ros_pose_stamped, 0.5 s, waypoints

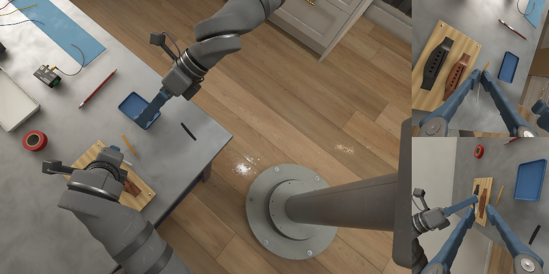R 677 -2 170, 53 58 -62, -1 -73 -69, 26. L 746 101 99, 34 -38 -86, -18 -93 34, 2. Camera 475 172 735, 8 -28 -96, -96 -28 0
right_pose: {position: {x: 0.6770, y: -0.0021, z: 0.1698}, orientation: {x: -0.893, y: 0.106, z: -0.254, w: 0.355}}
right_gripper: {position: 0.0259}
left_pose: {position: {x: 0.7462, y: 0.1014, z: 0.0992}, orientation: {x: 0.963, y: -0.055, z: 0.189, w: 0.185}}
left_gripper: {position: 0.0017}

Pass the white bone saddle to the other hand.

right_pose: {position: {x: 0.6769, y: -0.0020, z: 0.1699}, orientation: {x: -0.894, y: 0.105, z: -0.254, w: 0.355}}
left_pose: {position: {x: 0.7405, y: 0.1264, z: 0.0670}, orientation: {x: 0.970, y: -0.174, z: 0.159, w: 0.055}}
left_gripper: {position: 0.0000}
